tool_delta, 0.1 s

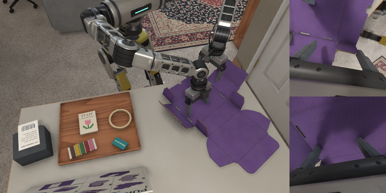R 229 806 541, 13 98 -17, 80 0 60, 100. L 294 751 707, -4 100 -3, -60 0 80, 110. Base. Camera 822, -1 80 60, 100 2 0

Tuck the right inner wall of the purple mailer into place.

R503501508500501500500 L500480489499500499500
